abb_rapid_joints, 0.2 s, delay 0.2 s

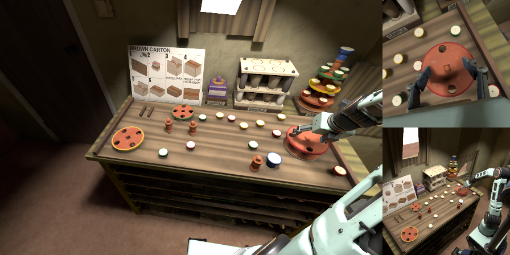R joints 53 24 21 113 12 17 -35, 527 -276 91, 49 -9 -87, -18 -98 0, 95. Torso joints 268. Base. Head 8 45. Camera 1 146 607, 70 10 -71, 14 -99 0
MoveAbsJ [52.7,24.0,21.4,113.3,11.8,17.0,-35.4], vmax, fine, tool0;
g_MoveTo 94.6;
Set_torso [267.9];
Set_base [0.0,0.0,0.0];
Set_head [7.8,45.0];

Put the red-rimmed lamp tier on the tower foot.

MoveAbsJ [52.6,24.5,21.3,113.4,11.7,16.4,-35.5], vmax, fine, tool0;
g_MoveTo 83.0;
Set_base [0.0,0.3,0.0];
Set_head [7.9,45.1];
